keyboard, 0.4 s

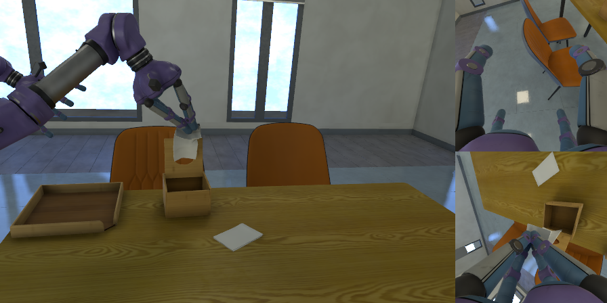R -92 229 870, 58 81 14, -72 42 56, 3, tips 0 -11 184, 10 -1 184, -2 11 184, -13 2 182. L -602 310 1298, 79 58 17, 48 -43 -76, 195, tips 0 110 179, 110 0 179, 0 -110 179, -110 0 179. Camera 469, 2 33 95, 100 -5 0

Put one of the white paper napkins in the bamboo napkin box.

R> d5 f50 x3 index -1 0 0
